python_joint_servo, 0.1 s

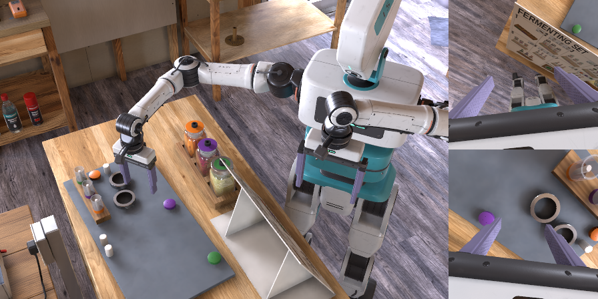R joints 60 83 -61 80 -93 89 -2, 399 -585 84, -1 1 -100, -4 -100 -1, 92. L joints 128 9 -97 71 -54 102 -117, 440 18 375, 0 0 -100, 0 -100 0, 128. Torso joints 406. Base. Camera 1362 165 1374, -66 -30 -69, -41 91 -1
right.servo_j([1.043, 1.446, -1.057, 1.391, -1.620, 1.558, -0.030])
right.gripper.move(0.092)
left.servo_j([2.241, 0.159, -1.692, 1.235, -0.940, 1.775, -2.038])
left.gripper.move(0.128)
torso.move(0.406)
base.move(0.000, 0.000, 0.000)

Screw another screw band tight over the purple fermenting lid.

right.servo_j([1.140, 1.351, -1.176, 1.165, -1.643, 1.503, -0.441])
